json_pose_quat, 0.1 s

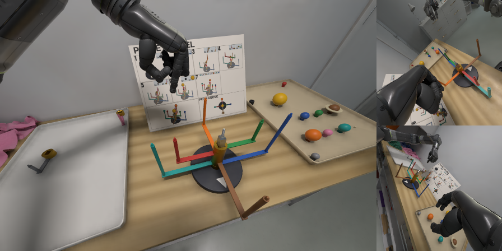R 434 -466 1010, 16 27 -95, 47 82 31, 42, tips 15 18 124, 24 75 125, 6 75 125, -10 40 66, -21 39 60. L 527 72 987, -2 -1 -100, -13 99 -1, 0, tips 21 -44 80, 18 -48 125, 6 -44 75, -10 -40 66, -22 -39 60. Base. Head 6 23. Camera 275 7 1119, 71 9 -70, 9 -100 -4
{"right": {"position": [0.434, -0.466, 1.010], "rotation": [0.042, 0.255, 0.954, 0.153], "gripper": 0.042, "thumb": [0.015, 0.018, 0.124], "index": [0.024, 0.075, 0.125], "middle": [0.006, 0.075, 0.125], "ring": [-0.010, 0.040, 0.066], "little": [-0.021, 0.039, 0.060]}, "left": {"position": [0.527, 0.072, 0.987], "rotation": [0.011, 0.068, -0.998, 0.006], "gripper": 0.000, "thumb": [0.021, -0.044, 0.080], "index": [0.018, -0.048, 0.125], "middle": [0.006, -0.044, 0.075], "ring": [-0.010, -0.040, 0.066], "little": [-0.022, -0.039, 0.060]}, "base": [0.000, 0.000, 0.000], "head": [0.099, 0.399]}

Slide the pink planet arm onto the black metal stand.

{"right": {"position": [0.433, -0.466, 1.010], "ring": [-0.010, 0.040, 0.067]}, "left": {"position": [0.552, 0.117, 0.987], "rotation": [0.012, 0.216, -0.976, 0.007]}}
